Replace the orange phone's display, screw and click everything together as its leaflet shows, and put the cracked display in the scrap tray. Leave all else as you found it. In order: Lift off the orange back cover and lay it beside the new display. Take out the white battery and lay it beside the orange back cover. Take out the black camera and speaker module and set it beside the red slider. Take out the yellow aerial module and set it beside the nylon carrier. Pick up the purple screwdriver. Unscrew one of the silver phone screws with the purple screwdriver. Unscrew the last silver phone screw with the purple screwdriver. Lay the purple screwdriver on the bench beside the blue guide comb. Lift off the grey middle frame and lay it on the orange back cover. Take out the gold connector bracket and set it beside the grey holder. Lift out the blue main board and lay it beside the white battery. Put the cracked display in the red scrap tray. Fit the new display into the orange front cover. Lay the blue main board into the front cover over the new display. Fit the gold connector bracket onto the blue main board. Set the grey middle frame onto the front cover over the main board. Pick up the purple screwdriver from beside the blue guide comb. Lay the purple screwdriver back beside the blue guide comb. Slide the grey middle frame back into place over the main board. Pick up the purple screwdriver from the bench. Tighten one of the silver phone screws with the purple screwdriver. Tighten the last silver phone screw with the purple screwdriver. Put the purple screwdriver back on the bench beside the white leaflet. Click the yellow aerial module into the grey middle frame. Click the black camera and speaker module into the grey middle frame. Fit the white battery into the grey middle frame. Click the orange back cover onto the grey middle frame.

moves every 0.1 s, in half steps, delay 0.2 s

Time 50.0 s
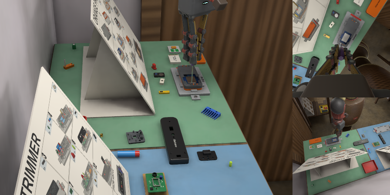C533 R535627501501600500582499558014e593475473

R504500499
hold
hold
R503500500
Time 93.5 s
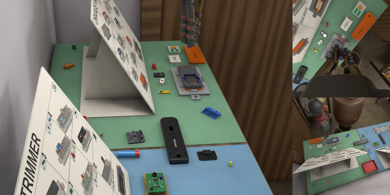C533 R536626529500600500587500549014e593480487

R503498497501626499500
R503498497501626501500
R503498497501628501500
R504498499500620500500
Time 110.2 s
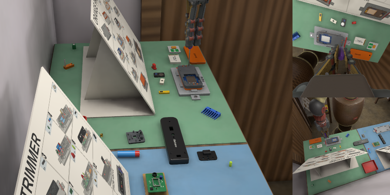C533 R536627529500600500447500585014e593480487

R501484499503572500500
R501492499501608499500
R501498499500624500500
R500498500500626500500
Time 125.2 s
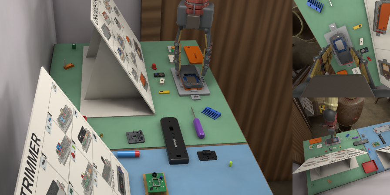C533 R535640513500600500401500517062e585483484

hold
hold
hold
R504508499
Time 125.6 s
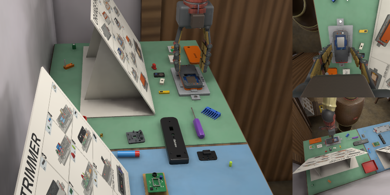C533 R535640515500600500401500489062e585484485

R504518499
R504522499
R503516500
R503510500
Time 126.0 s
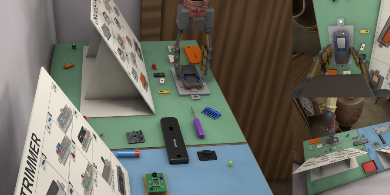C533 R536644515500600500401500489062e583486486

R501506499
hold
R501498499
hold
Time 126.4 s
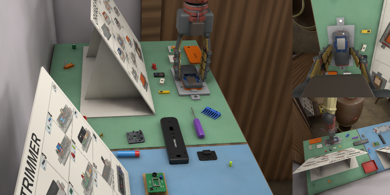C533 R536646515500600500401500489062e582487487

R503496500500502500480
hold
hold
hold
hold
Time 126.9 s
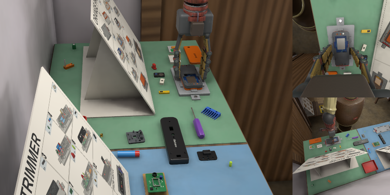C533 R536646516500600500401500490062e582487487

hold
hold
hold
hold
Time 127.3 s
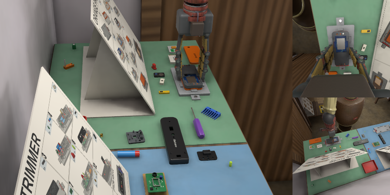C533 R536646515500600500401500490051e582487487

hold
hold
hold
R501494499
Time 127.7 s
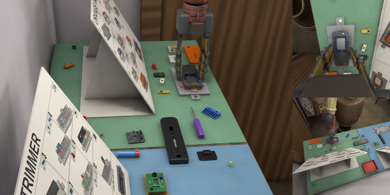C533 R536646515500600500401500490051e582487487

R501490499
R501486499
R503484500
hold
hold
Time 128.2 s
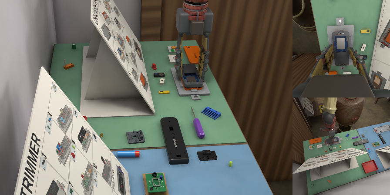C533 R535645515500600500401500490051e583486486

hold
Re487494504
R503496497
hold
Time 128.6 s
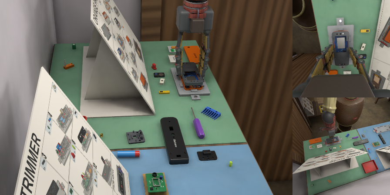C533 R536644516500600500401500490051e583486486

hold
R501494499
R501484499
R503474506
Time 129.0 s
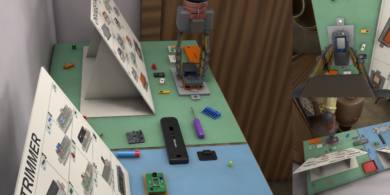C533 R536644515500600500401500490051e583486486

R511476540
R517484578
R519490601
R519492604
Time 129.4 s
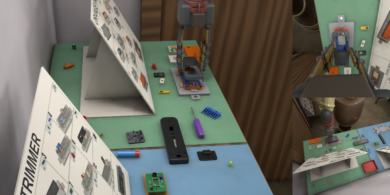C533 R537640523500600500401500490051e586484489

R522490601
R521490599
R519490601
R519500595
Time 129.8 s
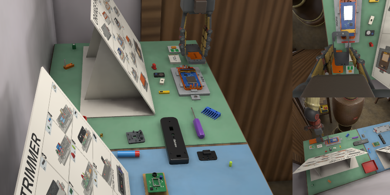C533 R541639544500600499401500490051e589487500

R516526565
R509548533
R504544507
R500524500
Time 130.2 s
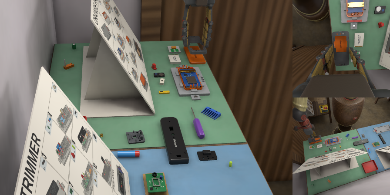C533 R544644559501600499401501490051e589494509

R503508497
R504506499501500501511
hold
hold
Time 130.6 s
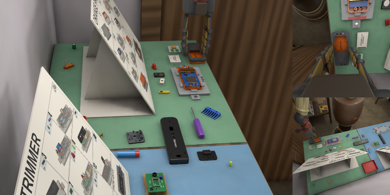C533 R544648559500600500401500490051e588496510

hold
R503498497
hold
hold
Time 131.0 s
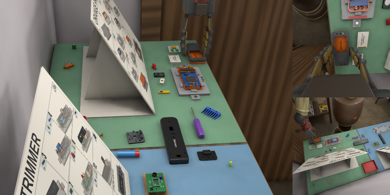C533 R544648559500600500401500490061e588497510

hold
hold
R501474499
R500452494500500500492
R495442474
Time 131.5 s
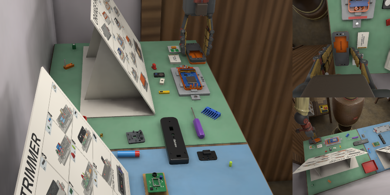C533 R544647559500600500401500490062e588496510

R491454447
R484476423
R480492411
R478504405
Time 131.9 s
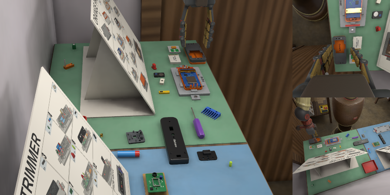C533 R541638550500600501400500490057e589488502

R478502405
R479502403
R482502409499498501500
R490504440
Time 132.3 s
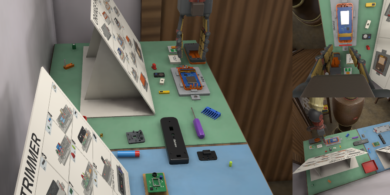C533 R536640530500600501401500490054e586486492

R498506477
R503504500
hold
hold
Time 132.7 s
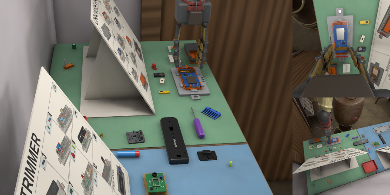C533 R535641523500600501401500489054e584485489

hold
hold
hold
R501508499
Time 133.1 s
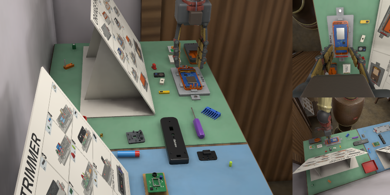C533 R535641523500600500401500489054e584486489

R501518499
R503522497
R501516499
R503510500
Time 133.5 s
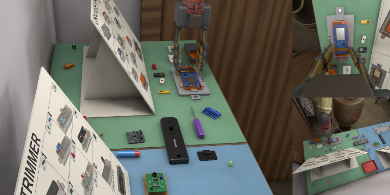C533 R535645523500600500401500489054e583488490

R503504500
R503500500
R501498499
R501498499500500500483
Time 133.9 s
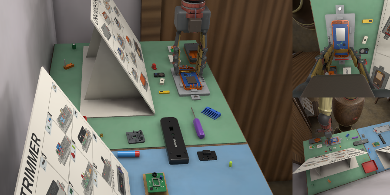C533 R535647523500600500401500489054e582489491

hold
hold
hold
hold
hold
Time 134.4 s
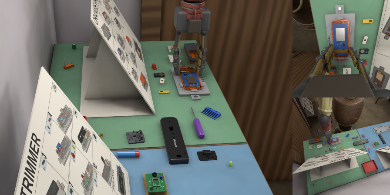C533 R535647523500600500401500489049e581489491

hold
hold
hold
hold
